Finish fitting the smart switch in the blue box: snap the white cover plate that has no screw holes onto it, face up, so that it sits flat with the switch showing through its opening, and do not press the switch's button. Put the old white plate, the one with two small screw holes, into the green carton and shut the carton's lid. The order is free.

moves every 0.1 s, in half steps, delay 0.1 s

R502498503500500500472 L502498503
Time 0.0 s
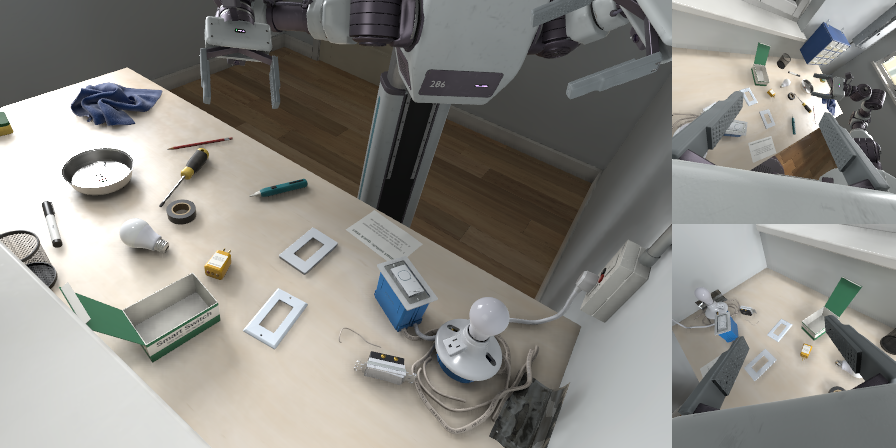C544 R474592417518550415404488473104e455593524 L573543379413550496475464590104e671514442

R510518486505494504500e492482496
R521550461512484506460e477466467
R529572440517476510460e464466439
R530578435519474509460e462470422
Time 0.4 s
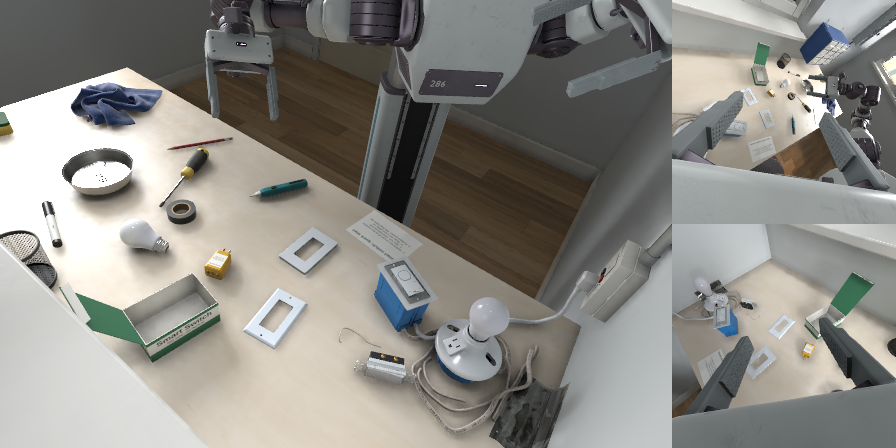C544 R477598411522555420407487466084e453590522 L573543380413550496475464590104e671514442

R529578438520476511460e464472415
R530578439518476512461e469470407
R530576439518474512500e473466399
R530576439520474511500e479464390
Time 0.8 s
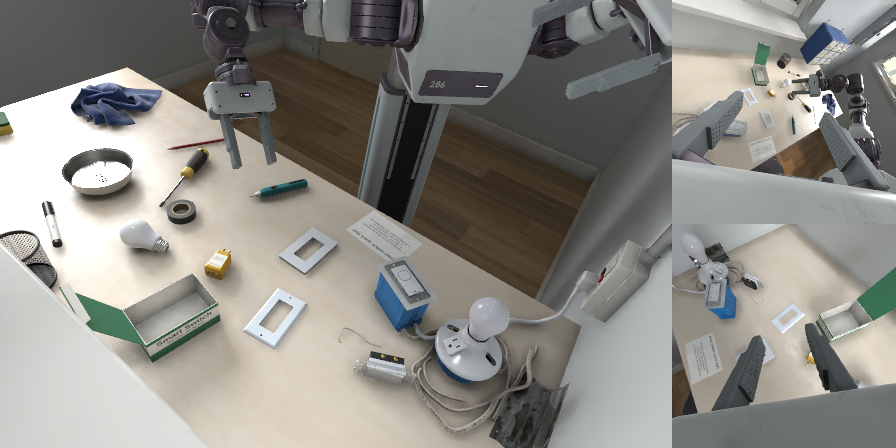C544 R483615397531567433416487447048e446584504 L573543379413550496475464590104e671514442

R529576440520476511500
R528576439518476512500
R526578440518474512500
R527574442518474512500
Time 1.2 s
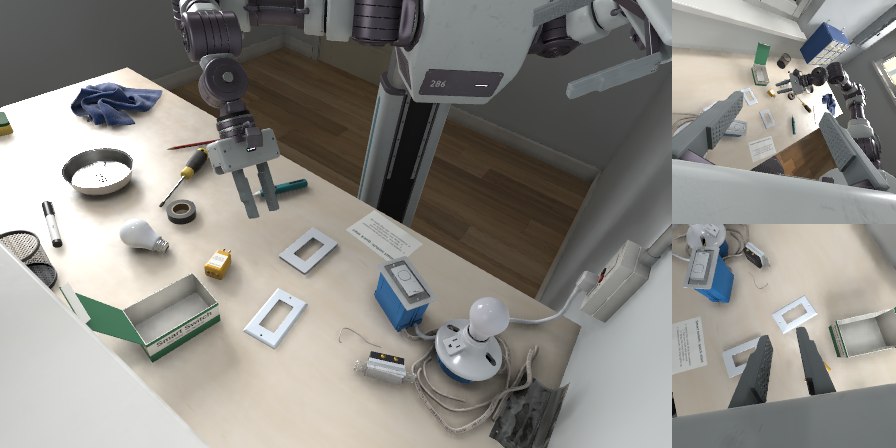C544 R489634382537580452430490429032e443574475 L573543379413550496475464590104e671514442

R527576442518474512500
R526574440517476510500
R526574440519476509500
R526572440518476512500
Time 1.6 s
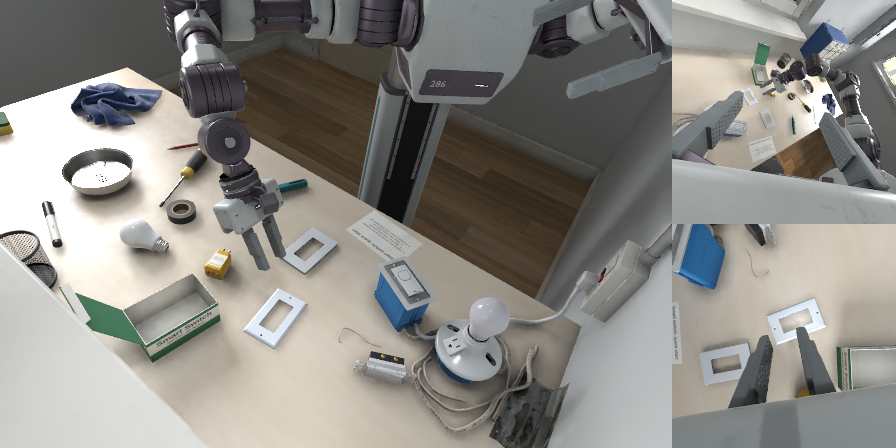C544 R494648371539587469443495418032e447571455 L573543379413550496475464590104e671514442

R520554456514482510500
R511524480
hold
R499496506498500501500
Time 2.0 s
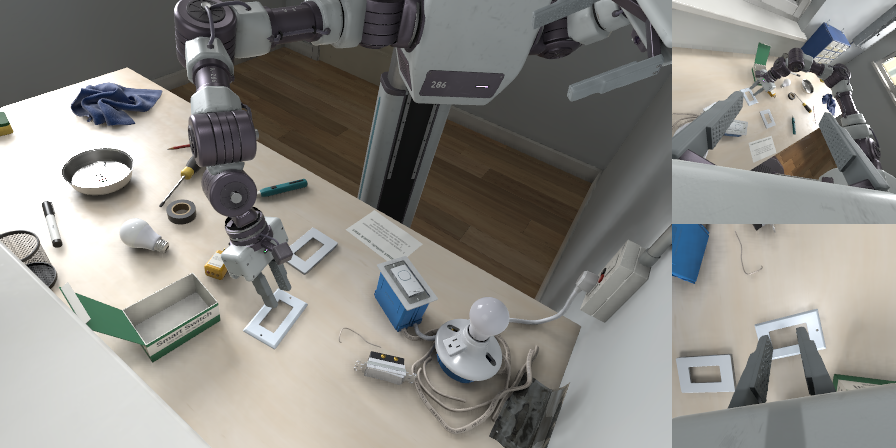C544 R497658363537591480452500412032e457572435 L573543379413550496475463590104e671514442

hold
hold
R503518498
R500548497
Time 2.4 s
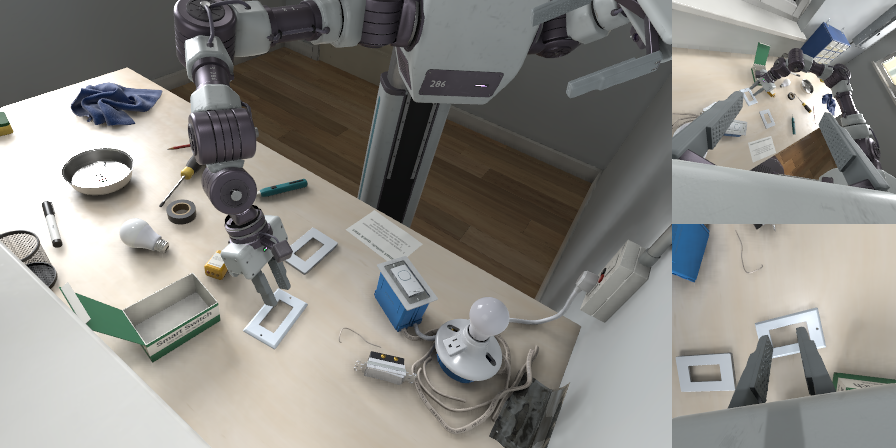C544 R497658363537591480452500412032e457572435 L573543379413550496475464590104e671514442

R502562499
R500556500
R500538500
R501518502498500501524
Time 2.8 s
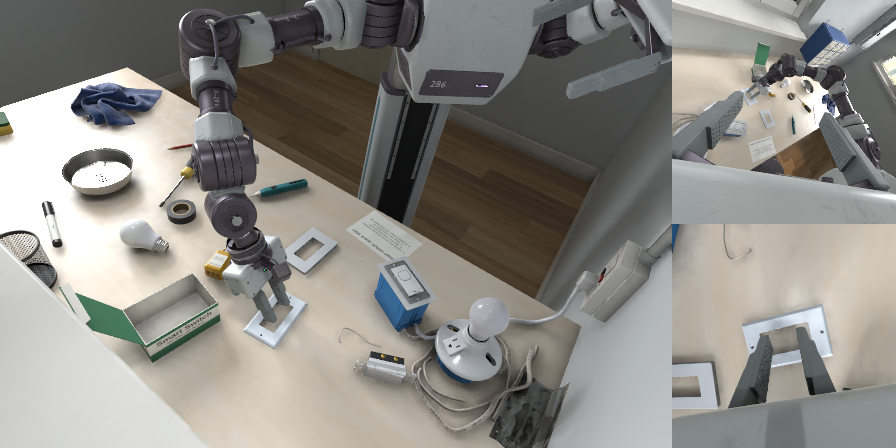C544 R497670363537591480452500412032e459576433 L573543379413550496475464590104e671514442

R502506503
R501502502
R501502502500500500500
R501500502
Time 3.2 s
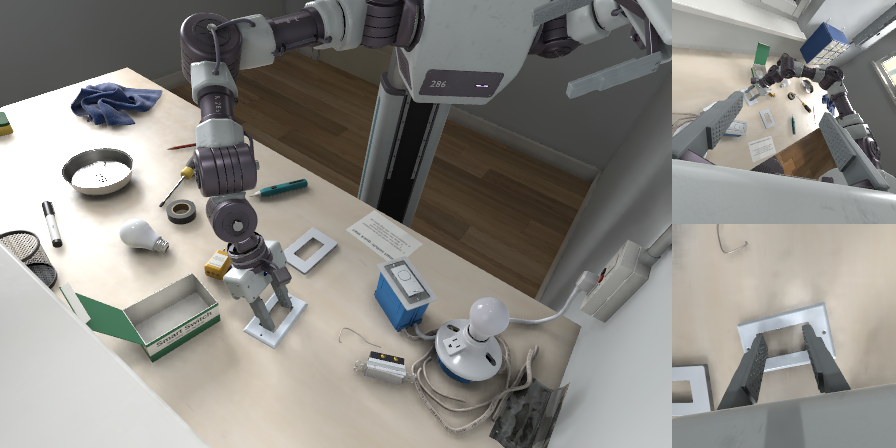C544 R497672363537591480453499412046e459578432 L573543379413550496475464590104e671514442

hold
hold
R501482502
R501454502
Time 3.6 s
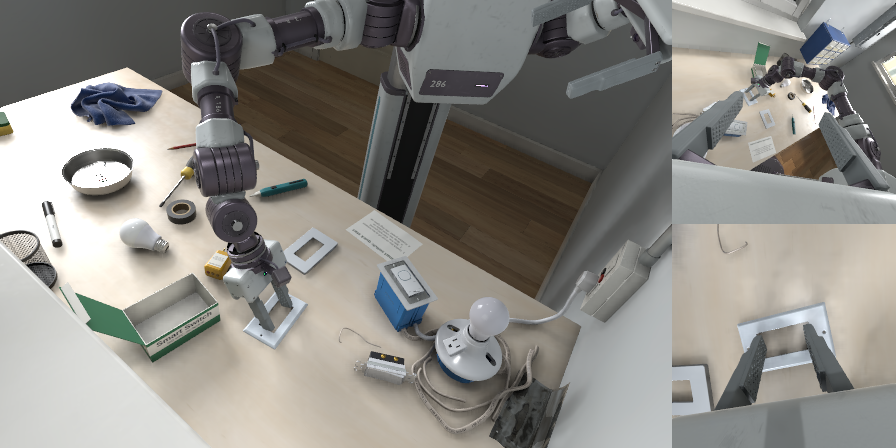C544 R497672363537591480453500412049e459578432 L573543379413550496475464590104e671514442

R501424502
R501408504e495458511
R502426503
R502464503
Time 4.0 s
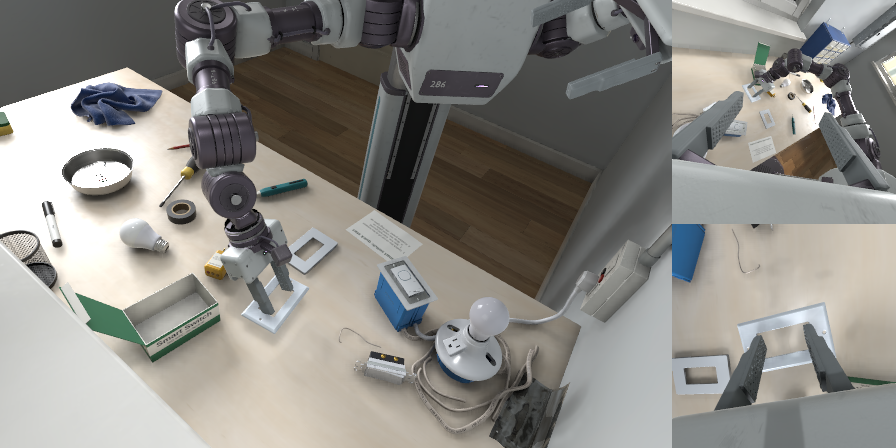C544 R497656363537591479452499412049e457572435 L573543379413550496475464590104e671514442

hold
hold
R501498502
hold
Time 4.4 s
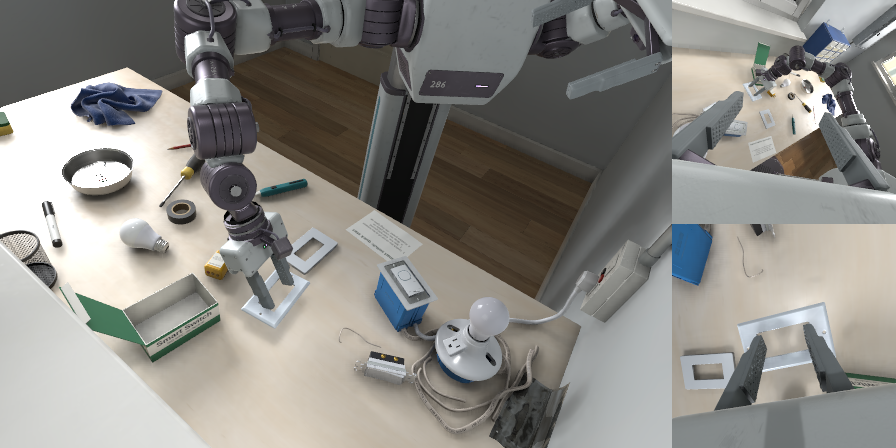C544 R497655363537591480453500412049e457570435 L573543379413550496475463590104e671514442

hold
R503494505
R503494505
hold
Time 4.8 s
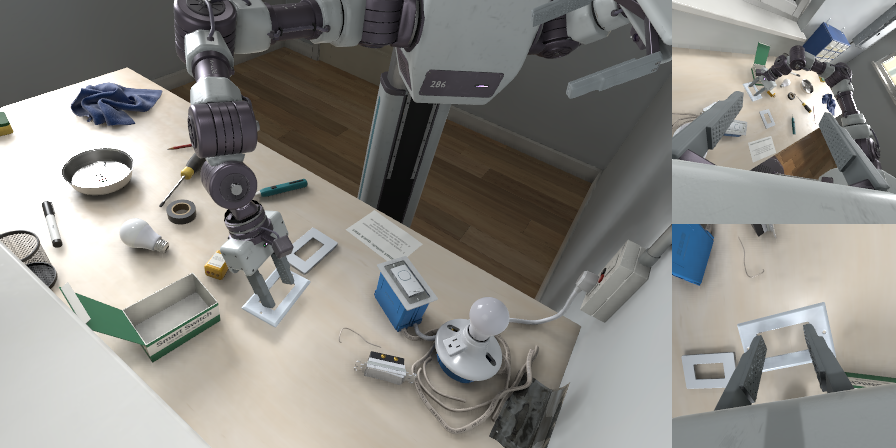C544 R497654363537591480453500412049e457570435 L573543379413550496475464590104e671514442

hold
R461478493500508500500
R419460486500516500500
R396458485499520498500
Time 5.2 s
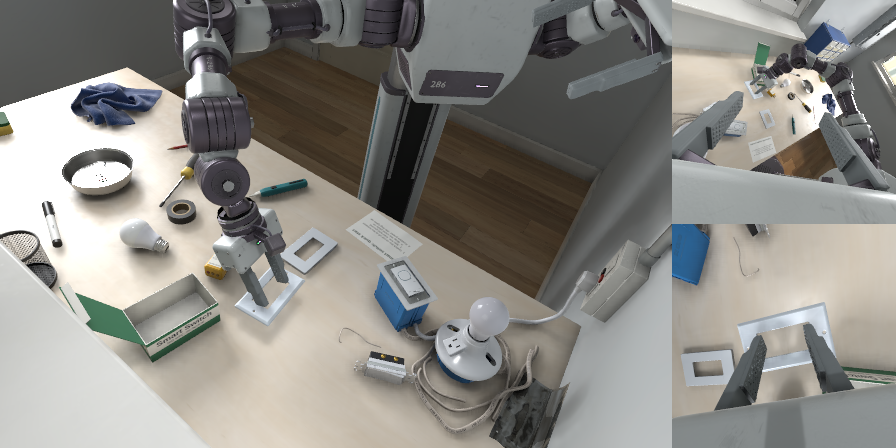C544 R491651362536591479449500414049e456569436 L573543379413550496475463590104e671514442

R394468485500522500500
R394484485500522500500
R392498483500522500500
R395516484498522501500
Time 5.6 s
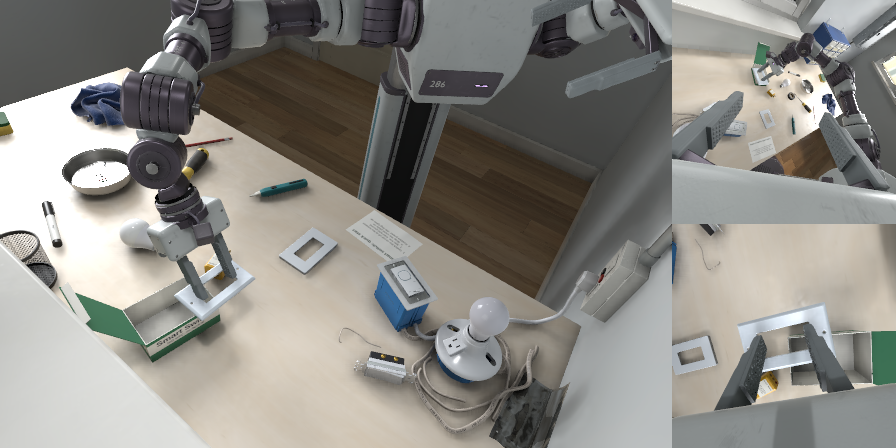C544 R466647358533590472435501424049e456568437 L573543379413550496475464590104e671514442

R401522484500522503500
R437514491500514503500
R479504498
hold
